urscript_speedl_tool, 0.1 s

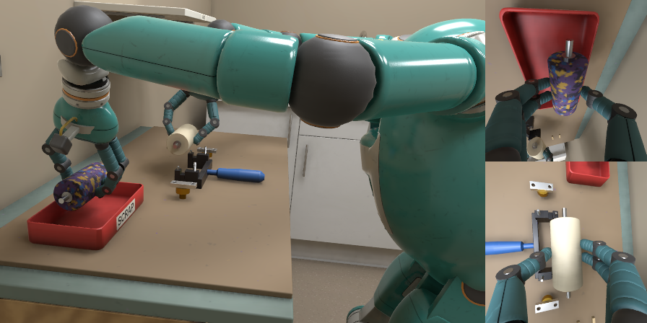R -112 209 879, -26 89 -38, -96 -25 9, 41, tips 0 -29 145, 12 28 146, -12 30 146. L -231 228 611, -17 92 35, -97 -22 10, 41, tips 0 29 145, 12 -30 146, -12 -28 146. Base. Camera 309, 2 29 96, 100 -7 0

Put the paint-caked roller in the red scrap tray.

speedl(in_tool([0.022, -0.030, 0.016, 0.49, 0.07, 0.21]), a=5) # right
rq_move(203) # right
set_thumb([0.000, 0.000, 0.000]) # right
set_index([0.000, 0.000, 0.000]) # right
set_middle([0.000, 0.000, 0.000]) # right
speedl(in_tool([0.018, -0.022, 0.045, 0.00, 0.00, 0.00]), a=5) # left
rq_move(202) # left
set_thumb([0.000, 0.000, 0.000]) # left
set_index([0.000, 0.000, 0.000]) # left
set_middle([0.000, 0.000, 0.000]) # left
set_base([0.000, 0.000, 0.00])
